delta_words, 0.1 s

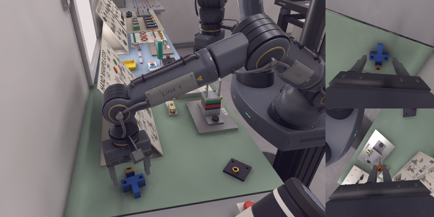R 133 339 717, 0 100 0, -62 1 -79, 15. L -104 494 423, 0 100 0, -93 0 -36, 76. Base. Camera 1323, -2 56 83, 100 4 0

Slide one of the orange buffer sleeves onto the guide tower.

R right 1 down 8 near 1 close 15 L right 0 B500500500
